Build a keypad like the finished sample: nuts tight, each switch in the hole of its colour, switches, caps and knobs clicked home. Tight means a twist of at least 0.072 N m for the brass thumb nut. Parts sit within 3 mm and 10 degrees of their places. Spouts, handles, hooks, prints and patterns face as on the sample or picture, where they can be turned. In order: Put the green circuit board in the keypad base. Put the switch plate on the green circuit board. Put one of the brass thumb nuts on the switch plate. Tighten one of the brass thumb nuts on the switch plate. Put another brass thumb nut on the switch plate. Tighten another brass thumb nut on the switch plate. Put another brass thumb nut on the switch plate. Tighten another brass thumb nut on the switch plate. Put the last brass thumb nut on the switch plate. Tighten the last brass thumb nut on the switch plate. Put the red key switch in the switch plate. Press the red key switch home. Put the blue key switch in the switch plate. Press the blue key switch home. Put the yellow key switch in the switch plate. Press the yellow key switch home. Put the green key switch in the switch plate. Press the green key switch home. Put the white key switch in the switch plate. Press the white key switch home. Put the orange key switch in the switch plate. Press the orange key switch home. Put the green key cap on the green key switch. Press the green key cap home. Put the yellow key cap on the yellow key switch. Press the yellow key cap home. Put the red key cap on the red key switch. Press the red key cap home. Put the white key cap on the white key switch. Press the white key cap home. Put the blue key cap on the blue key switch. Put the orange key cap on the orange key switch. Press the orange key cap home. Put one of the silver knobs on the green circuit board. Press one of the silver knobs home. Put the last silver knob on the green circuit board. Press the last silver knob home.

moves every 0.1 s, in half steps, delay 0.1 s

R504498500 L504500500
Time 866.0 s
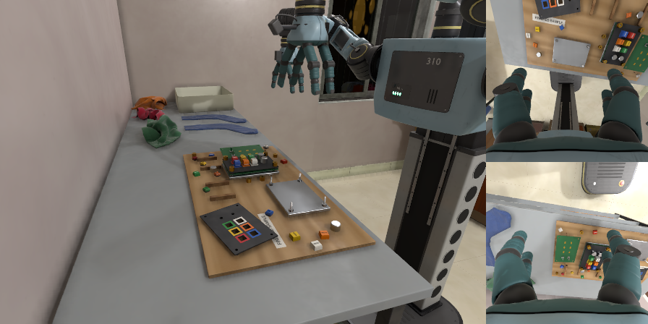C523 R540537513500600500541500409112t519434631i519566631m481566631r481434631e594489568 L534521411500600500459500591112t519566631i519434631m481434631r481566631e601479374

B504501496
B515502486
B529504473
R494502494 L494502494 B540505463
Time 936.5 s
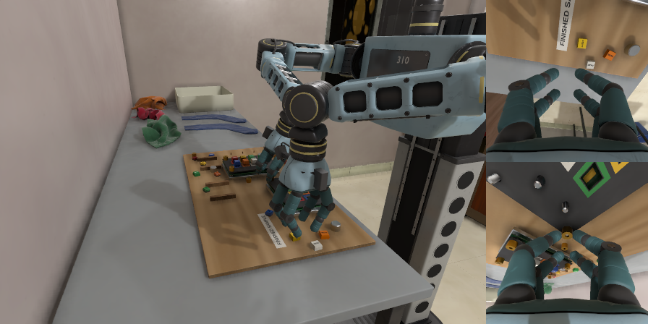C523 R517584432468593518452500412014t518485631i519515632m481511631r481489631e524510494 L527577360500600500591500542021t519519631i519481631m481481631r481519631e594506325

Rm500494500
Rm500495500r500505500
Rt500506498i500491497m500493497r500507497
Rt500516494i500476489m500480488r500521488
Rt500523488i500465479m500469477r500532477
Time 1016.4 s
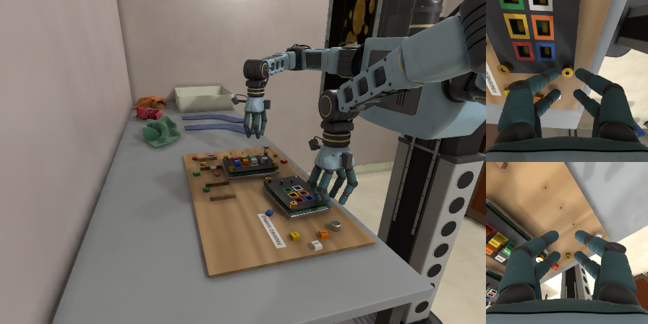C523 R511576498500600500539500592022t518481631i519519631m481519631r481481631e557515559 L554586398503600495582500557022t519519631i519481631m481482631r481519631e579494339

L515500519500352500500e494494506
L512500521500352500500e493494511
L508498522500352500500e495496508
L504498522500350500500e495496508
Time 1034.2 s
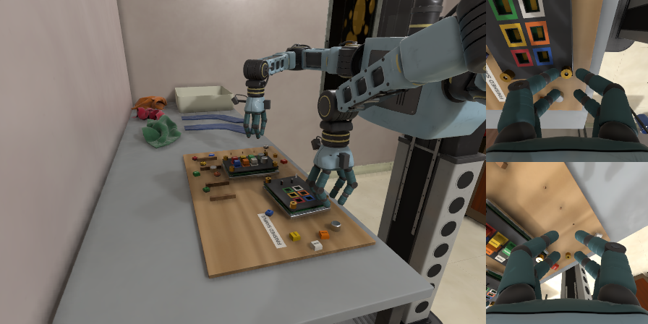C523 R511576498500600500539500592022t518481631i519519631m481519631r481481631e557515559 L554586398503600495589499547022t519519631i519481631m481481631r481519631e578494339

L517500515500356500500
L513498517500356500500
L510498521500356500500
L506500522500356500500e494496506
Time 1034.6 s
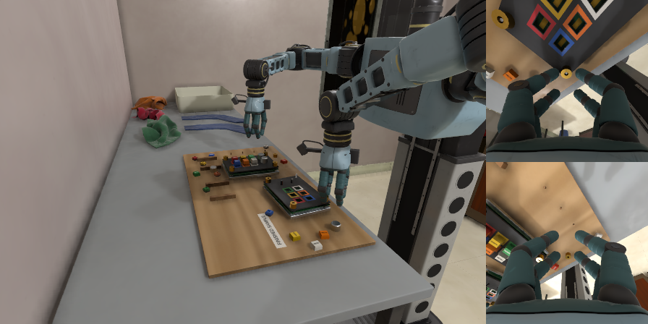C523 R511576498500600500539500592022t518481631i519519631m481519631r481481631e557515559 L556586401506600499526500597022t519519631i519481631m481481631r481519631e578494340

L502500522500356500500e495492508
L497500520500356500500
L493500519500356500500
L489500515500356500500
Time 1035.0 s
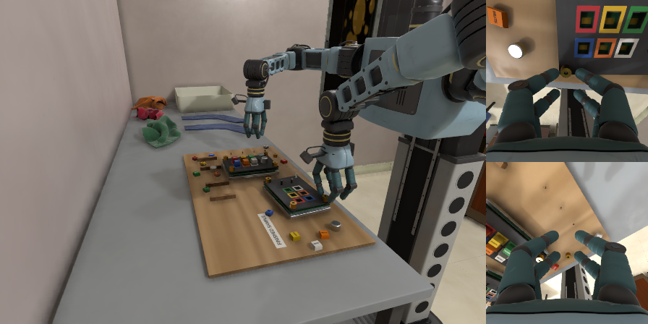C523 R511576498500600500539500592022t518481631i519519631m481519631r481481631e557515559 L556586405505600504447500585022t519519631i519481631m481481631r481519631e577493341

L485500513500356500500e495488510
L483498509500356500500
L480498505500356500500
L480498501500356500500
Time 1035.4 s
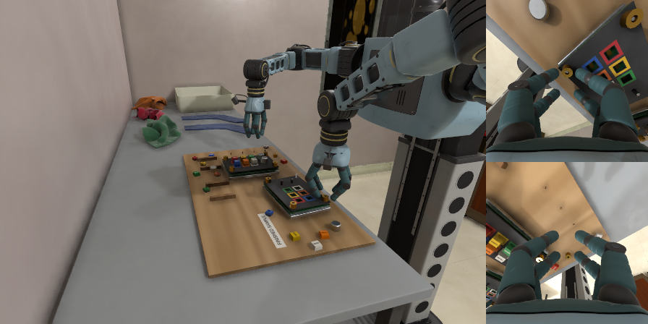C523 R511576498500600500539500592022t518481631i519519631m481519631r481481631e558515559 L553586407501600506402500518022t519519631i519481631m481481631r481519631e576491343

L480500495500356500500e497486512
L481502491500358500500
L485502489500370500500
L489500489500388500500
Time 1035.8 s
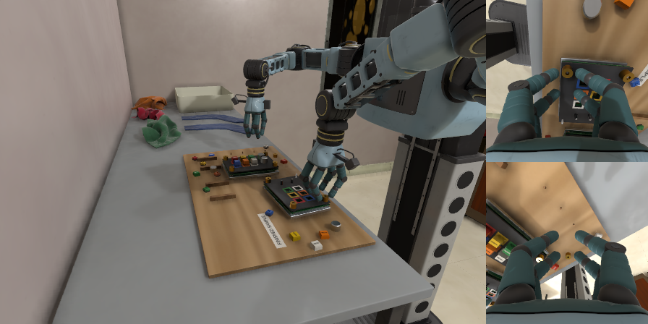C523 R511576498500600500539500592022t518481631i519519631m481519631r481481631e558515559 L549586406497600505419500442022t519519631i519481631m481481631r481519631e576489345

L493498490500426502500
hold
L502500496500486500500
hold
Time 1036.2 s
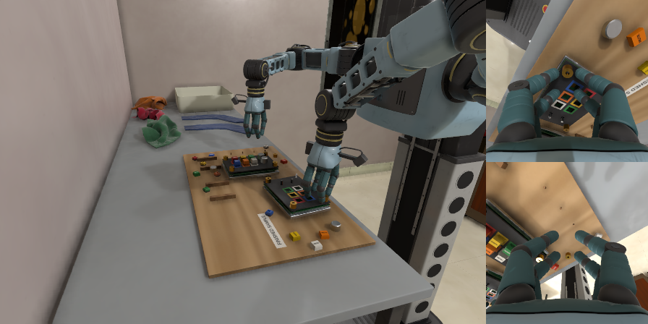C523 R511576498500600500539500592022t518481631i519519631m481519631r481481631e558515559 L548586405495600504442500419022t519519631i519481631m481481631r481519631e576488345

hold
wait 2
Lt500496500i500504500m500505500r500496500
hold
Lt500496500i500504500m500505500r500496500
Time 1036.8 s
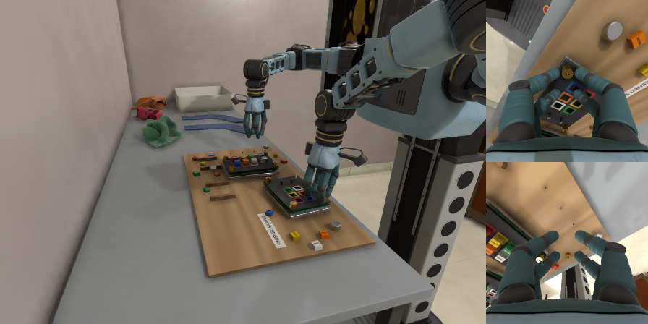C523 R511576498500600500539500592022t518481631i519519631m481519631r481481631e558515559 L548586405495600503442500419017t519517631i519483631m481484631r481517631e576488345

Lt500496500i500504500m500505500r500496500
Lt500496500i500504500m500505500r500496500
Lt500501500i500504500m500505500r500496500
Li500499500m500505500r500496500
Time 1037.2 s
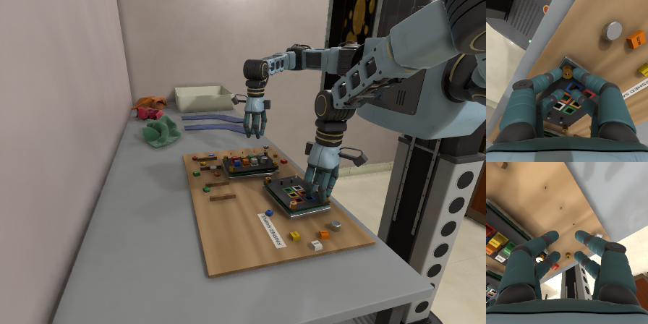C523 R511576498500600500539500592022t518481631i519519631m481519631r481481631e558515559 L548586405495600503442500419012t519515631i519486631m481490631r481512631e576488345

Lm500505500r500496500
Lm500505500r500496500
Lr500496500
Lr500496500
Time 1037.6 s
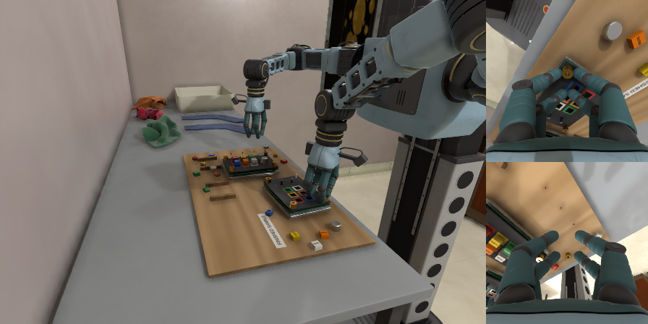C523 R511576498500600500539500592022t518481631i519519631m481519631r481481631e558515559 L548586405495600503442500419015t519516631i519485631m481494632r481508631e576488345

Lt500496499i500507498m500507497r500494498
Lt500486494i500522490m500522487r500480488
Lt500499500i500501500m500503499r500497499
L502498500t500491497i500514494m500516492r500484492
Lt500482492i500527485m500528481r500471482
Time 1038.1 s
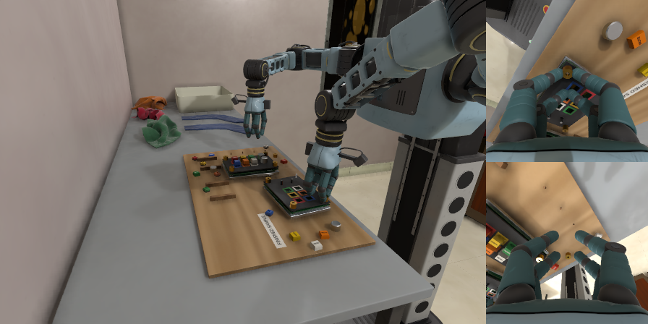C523 R511576498500600500539500592022t518481631i519519631m481519631r481481631e558515559 L548586405495600503442500419011t519514631i519487631m481495631r481507631e576488345

Lt500476487i500535477m500536472r500464473
L502498500500502500500m500535472
L502498500500508500500i500534477
L506498504500538500500m500535472
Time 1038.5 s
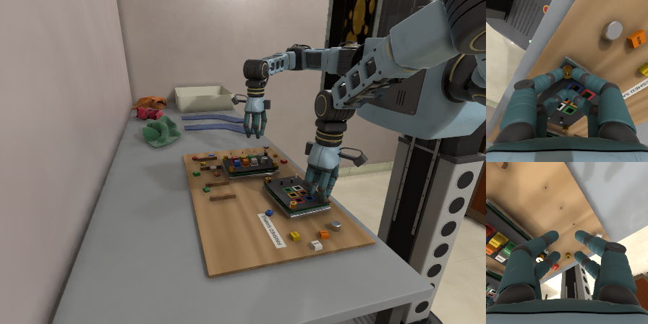C523 R511576498500600500539500592022t518481631i519519631m481519631r481481631e558515559 L548586405495600504441500419008t519513630i519488630m481496631r481506631e576488345

L511498509500572502500
L517498511500606502500e500506498
L521498511500626500500e500506496
L523498506500636500500e500508496
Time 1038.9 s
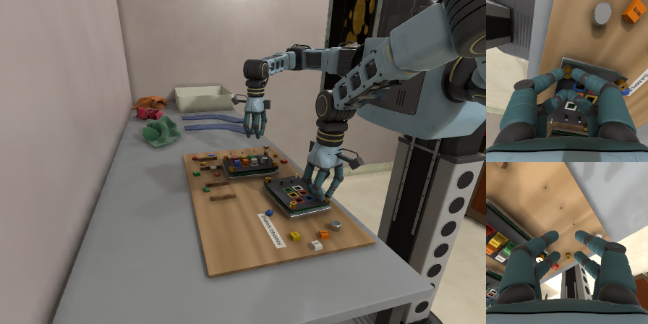C523 R511576498500600500539500592022t518481631i519519631m481519631r481481631e558515559 L550586407497600506409500458008t519513630i519488630m481496631r481506631e576489344

L524498502500640500500
L526498498500642500500
L526498494500642500500
L523498488500642500500
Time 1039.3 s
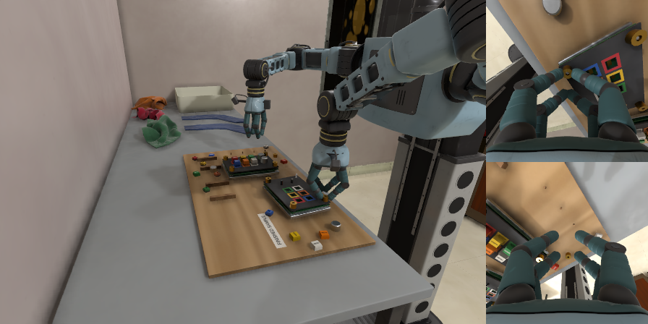C523 R511576498500600500539500592022t518481631i519519631m481519631r481481631e558515559 L553586407502600506407500537008t519513630i519488630m481496631r481506631e576492342

L521498484500642500500e505508492
L517498483500642500500e505504492
L514498479500642500500e506502494
L508498477500642500500e505504492
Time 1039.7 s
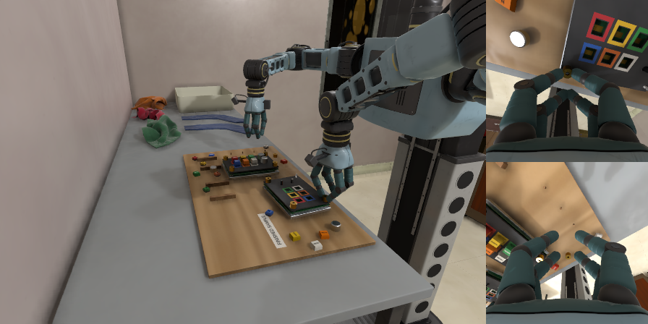C523 R511576498500600500539500592022t518481631i519519631m481519631r481481631e558515559 L556586404506600502462500593008t519513630i519488630m481496631r481506631e577493341

L504498476500642500500e505504492
L500498476500642502500e506504494
L496498478500638502500
L493498482500622500500
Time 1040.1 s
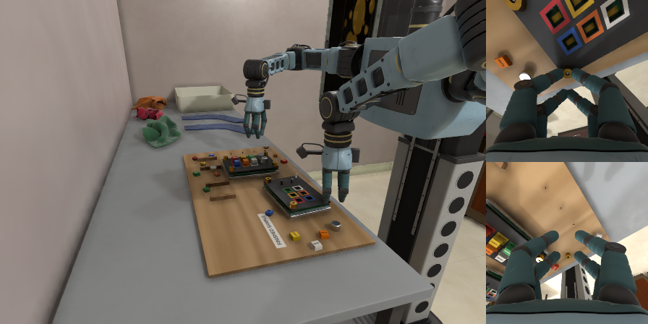C523 R511576498500600500539500592022t518481631i519519631m481519631r481481631e558515559 L556586400505600498541500591008t519513630i519488630m481496631r481506631e578494340

L493498484500604500500
L493498488500582500500
L495498492500566500500
L496498494500554500500
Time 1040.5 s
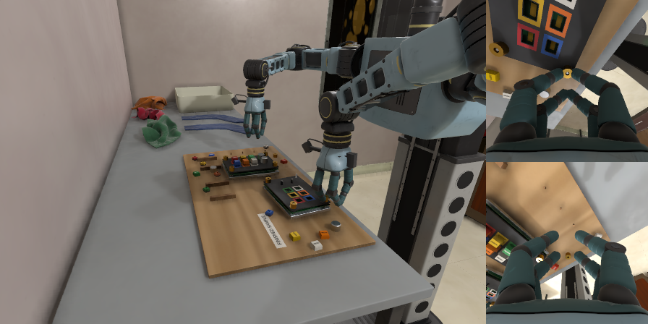C523 R511576498500600500539500592022t518481631i519519631m481519631r481481631e558515559 L554586398504600495581500558008t519513630i519488630m481496631r481506631e578494339

L496498494500550500500e498496504
L496498496500550500500i500535476
L496498496500548500500
L498498496500534500500
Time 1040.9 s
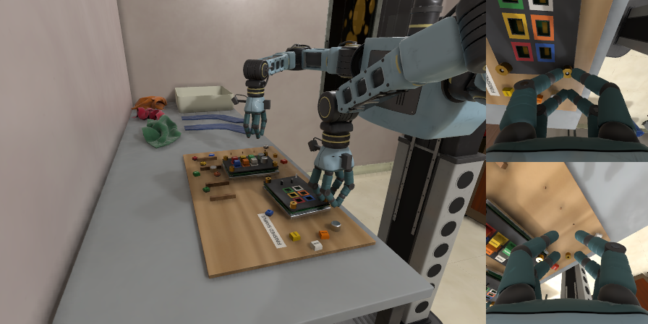C523 R511576498500600500539500592022t518481631i519519631m481519631r481481631e558515559 L553586398502600494595500533008t519513630i519488630m481496631r481506631e578494339

L500498498
hold
hold
hold
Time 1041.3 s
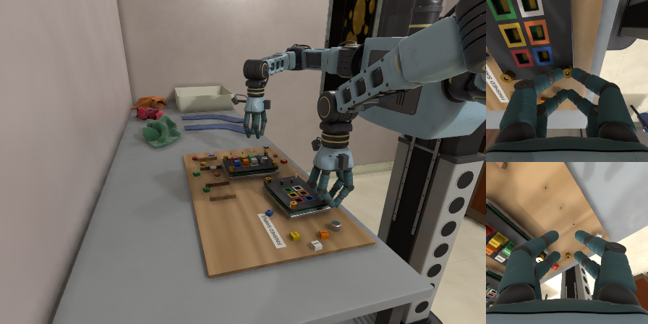C523 R511576498500600500539500592022t518481631i519519631m481519631r481481631e558515559 L553586398502600493597500525008t520513630i519488630m481496631r481506631e578494340

L500498498502514502500
L498498498502528502500
L498498498500526500500
L500498498500516500500
hold
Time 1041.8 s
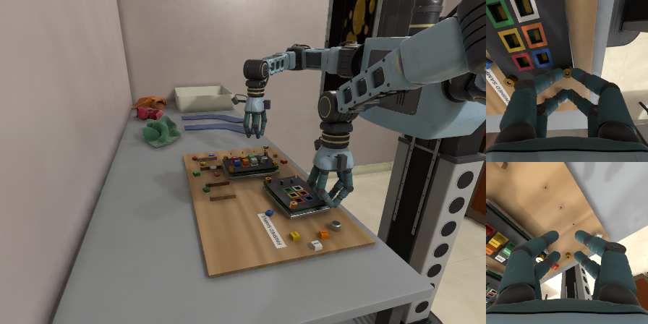C523 R511576498500600500539500592022t518481631i519519631m481519631r481481631e558515559 L552586397501600494599500514008t520513630i519488630m481496631r481506631e578494339

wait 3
Lt499483492i501528484m500528481r500472482
Lt500494498i500510496m500510495r500490495
Lt500501500i500499500m500499500r500501500
Lt500503500i500497500m500497500r500503500
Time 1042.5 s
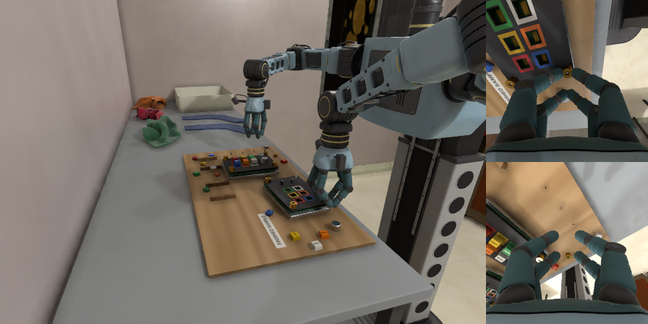C523 R511576498500600500539500592022t518481631i519519631m481519631r481481631e558515559 L552586397501600494599500513011t520514630i519487631m481495631r481507631e578494339

Lt500504500i500495500m500495500r500505500
Lt499507500i500493500m500487500r500510500
Li500495500r500510500
Lt499501501i500498500
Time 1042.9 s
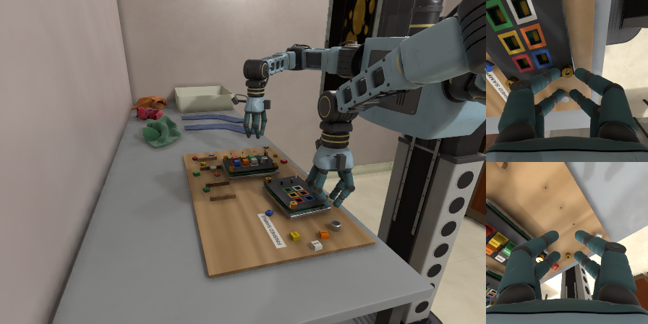C523 R511576498500600500539500592022t518481631i519519631m481519631r481481631e558515559 L552586397501600494599500512024t519521630i519481631m481485631r481515631e578494339

hold
hold
R514498497500492498500 L502482498t500499500
R526498494498482494500 L501462490502500500500
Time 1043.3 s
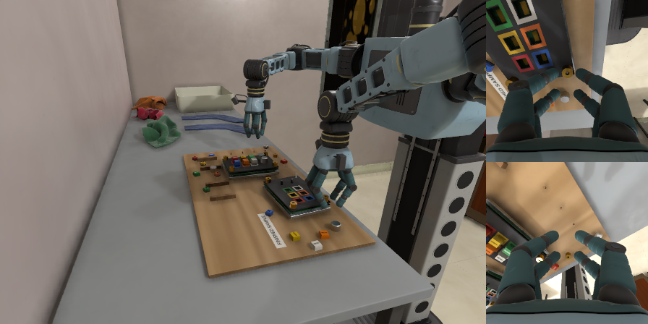C523 R512576498500600500538500593022t518481631i519519631m481519631r481481631e558515559 L552586397501600494599500512023t519520631i519480631m481481631r481519631e578494339

R543496491497468486500 L500444466
R557496486495456480500 L497440438504500502500
R571496481496444474500 L495452402506500502500
R579500478498436470500 L493470378508500501500e613532426
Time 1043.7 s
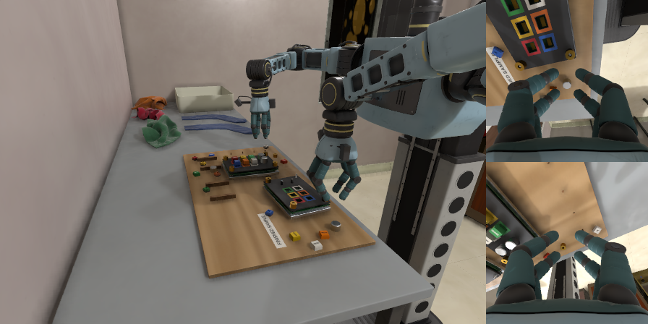C523 R520576496510599498516500599022t518481631i519519631m481519631r481481631e558515559 L551577389500600496599500512022t519519631i519480631m481481631r481519631e589492331

R577514478502432470500 L493488374e604546436
R569528481504432470500e462502475 L492498384504500500500e587552452
R551542486504438472500e456504469 L493502408502500500500e568548465
R532548494504448476500 L495506434
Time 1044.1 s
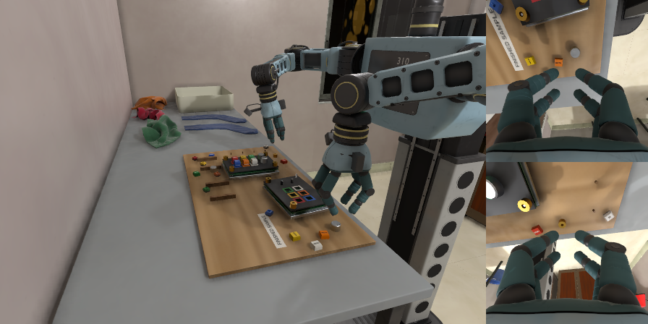C523 R532580493526596507478499598022t518481631i519519631m481519631r481481631e553516556 L549575370500600500599500512022t519519631i519480631m481481631r481519631e605500321

R516546499505460482500 L499508460
R508540499505470486500 L501508482
R504528500 L502504494
R502518500
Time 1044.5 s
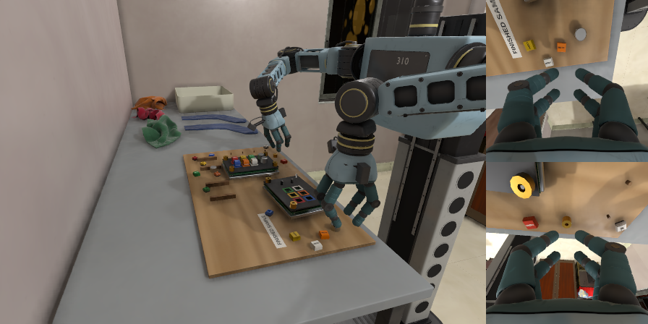C523 R534587492533593515459500591022t518481631i519519631m481519631r481481631e547518552 L549576365500600500599500512022t519519631i519480631m481481631r481519631e608503320

hold
hold
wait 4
R500500502
hold
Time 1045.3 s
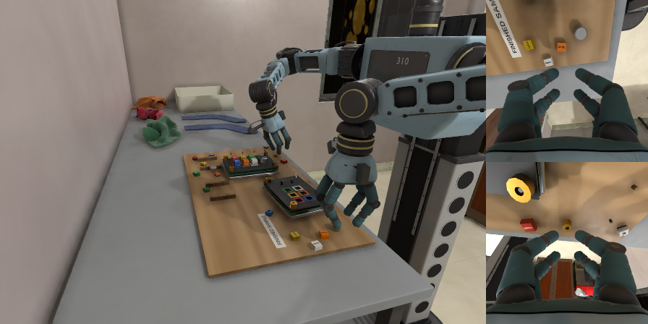C523 R534588492533593516458500591022t518481631i519519631m481519631r481481631e547518551 L549576365500600500599500512022t519519631i519480631m481481631r481519631e608503320

hold
hold
R500506500
R500512500
R500516500500498500500
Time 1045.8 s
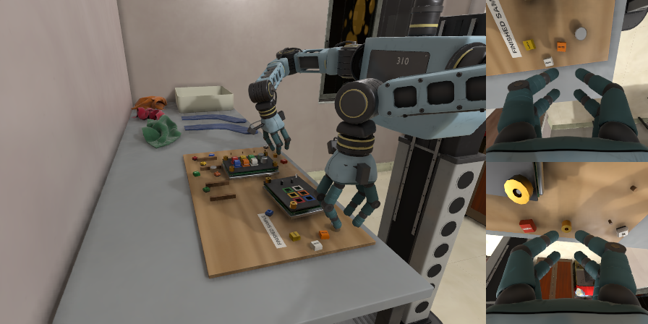C523 R533589493533593516458500591022t518481631i519519631m481519631r481481631e547518551 L549576365500600500599500512022t519519631i519480631m481481631r481519631e608503320

R500516500
R500512500
R502508502
R502506502
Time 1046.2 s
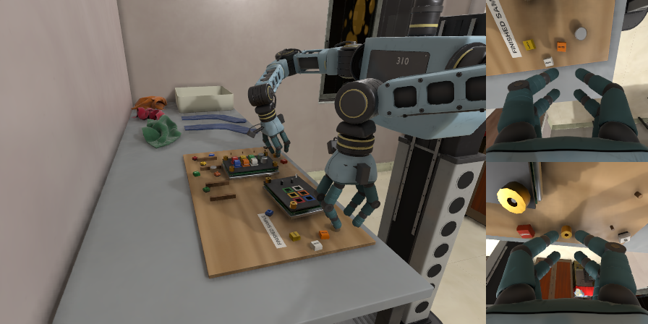C523 R533591493533593516458500591022t518481631i519519631m481519631r481481631e546519551 L549576365500600500599500512022t519519631i519480631m481481631r481519631e608503320

hold
R502500500
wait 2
Rt501506499i500496500m500496500r500504500
R502498500
Rt500506500
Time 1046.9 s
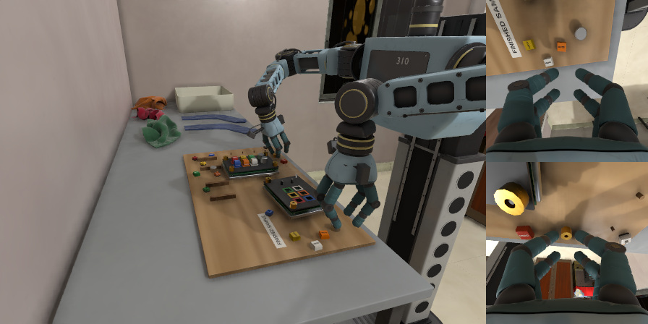C523 R533592493533593516458500591017t519484631i519517631m481518631r481483631e546519551 L549576365500600500599500512022t519519631i519480631m481481631r481519631e608503320

Rt500504500i500496500m500496500r500504500
Rt500502500i500496500m500496500r500504500
Rt500499500i500501500m500496500r500504500
Rm500496501r500504501
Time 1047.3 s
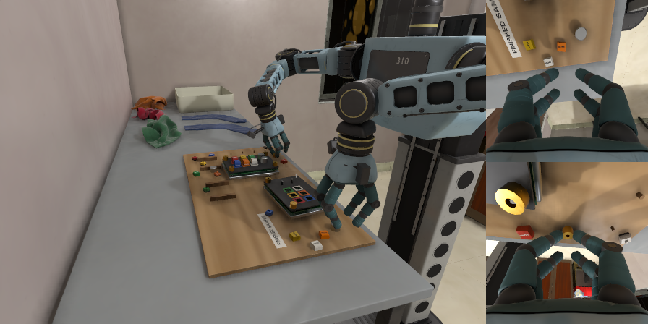C523 R533592493533593516458500591012t519487631i519515631m481513631r481487631e546519551 L549576365500600500599500512022t519519631i519480631m481481631r481519631e608503320

Rm500496501r500504501
Rm500496500r500505500
Rm500494500r500506500
Rt500502499i500497499m500497498r500503498
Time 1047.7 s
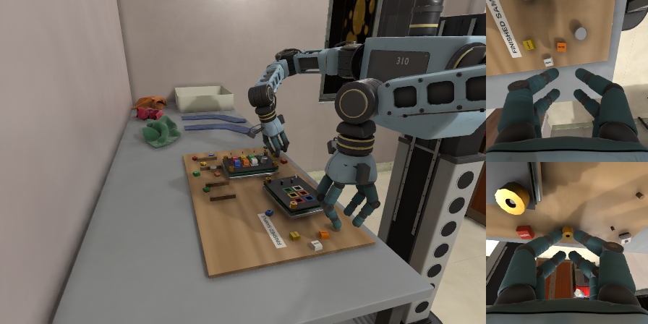C523 R533592493533593516458500591014t519486631i519517631m481509631r481492631e546519551 L549576365500600500599500512022t519519631i519480631m481481631r481519631e608503320

Rt500506498i500492498m500493497r500507497
Rt500505500i500496500m500497500r500502500
Rt500501500i500498500m500497499r500503499
Rt500504498i500493497m500492496r500508496
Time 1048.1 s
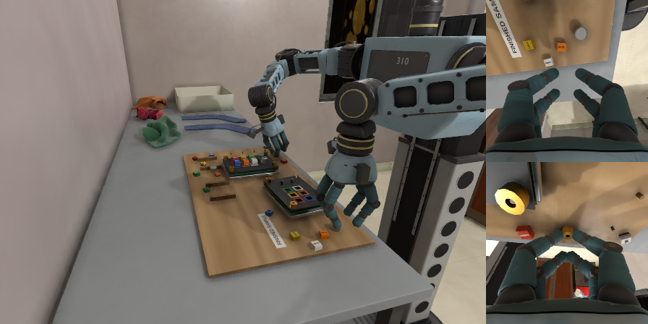C523 R533592493533593516458500591011t519488631i519516631m481507631r481494631e546519551 L549576365500600500599500512022t519519631i519480631m481481631r481519631e608503320

Rt500507496i500487494m500487493r500513493
hold
Rt500508497m500487494r500513494
Ri500489496
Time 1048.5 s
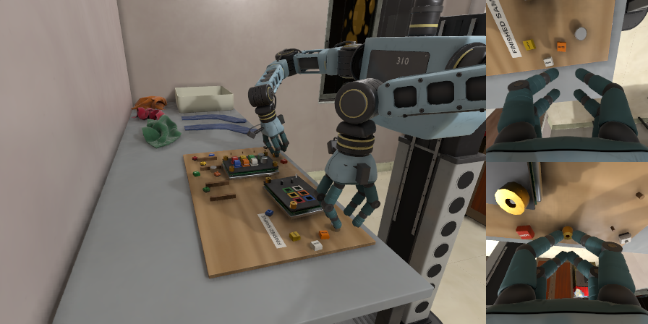C523 R533592493533593516458500591010t519488630i519514630m481506630r481495631e546519551 L549576365500600500599500512022t519519631i519480631m481481631r481519631e608503320

hold
R502496500
R502484500500490500500
R502470498500476500500
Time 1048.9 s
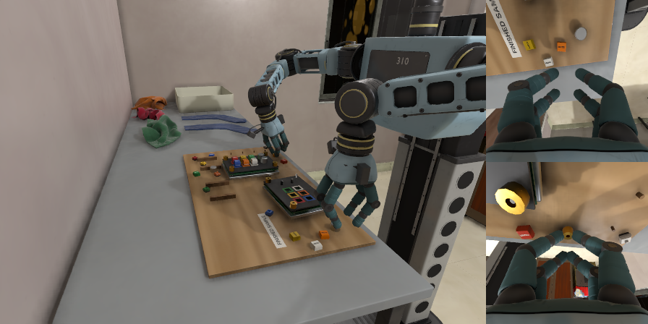C523 R533591493533593516457500590010t519489630i519515630m481506631r481495631e546519551 L549576365500600500599500512022t519519631i519480631m481481631r481519631e608503320

R501456488500450500500
R500450474500426500500
R501452456500404500500e448482444
R501458438500390500500e439480428
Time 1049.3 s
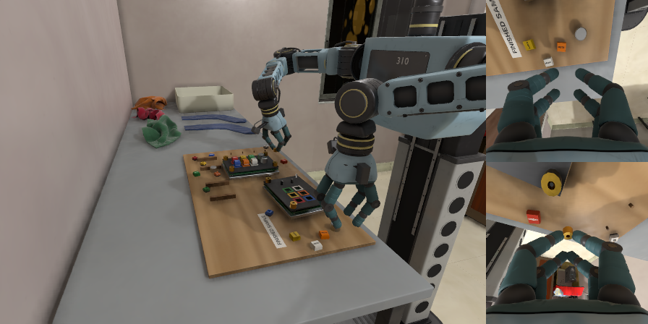C523 R533584489525593527427500569010t519489630i519515630m481506631r481495631e542517546 L549576365500600500599500512022t519519631i519480631m481481631r481519631e608503320

R503468426500384500500e435482412
R504478417500382500500e439486406
R504486413500380500500
R504490412500380500500
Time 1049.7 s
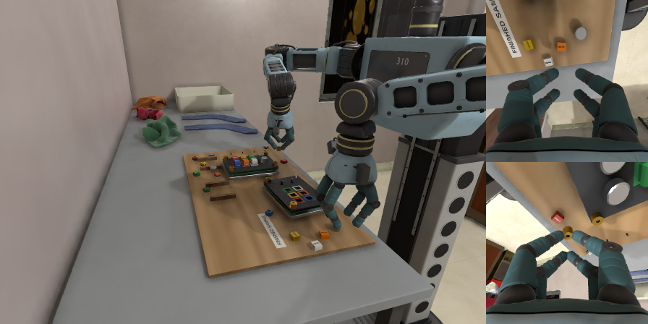C523 R532579476502593537400499508010t519489630i519515630m481506631r481495631e531514532 L549576365500600500599500512022t519519631i519480631m481481631r481519631e608503320

R503494410500380500500
R503496408500380500500
R505498403500380500500
R505500401500380500500
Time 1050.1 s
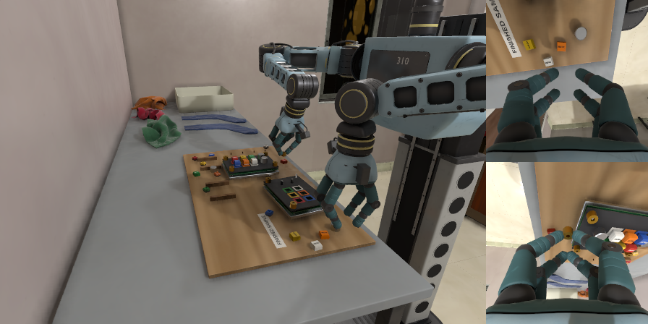C523 R532578461478593530418500442010t519489630i519515630m481506631r481495631e526513517 L549576365500600500599500512022t519519631i519480631m481481631r481519631e608503320

R507500401500382498500
R507500403498384498500
R510500411498394500500
R508500421498406500500
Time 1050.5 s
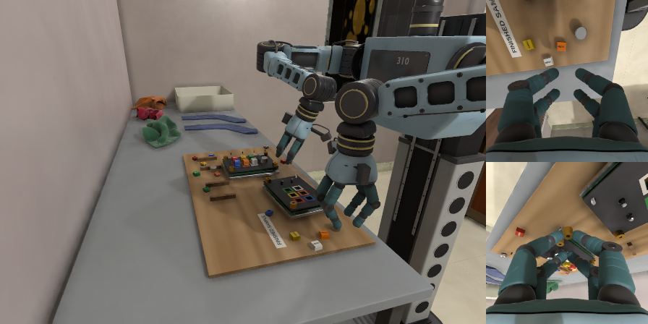C523 R532579444465593511471501404010t519489630i519515631m481506631r481495631e524511507 L549576365500600500599500512022t519519631i519480631m481481631r481519631e608503320

R508502439498426500500
R507504455498444500500
R504506474498468500500
hold
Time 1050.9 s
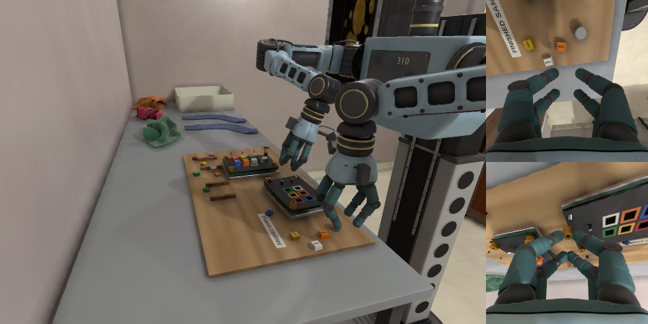C523 R533579435463593498507500400010t519489630i519515631m481506631r481495631e524510504 L549576365500600500599500512022t519519631i519480631m481481631r481519631e608503320

Rt500507498i500487495
hold
hold
hold
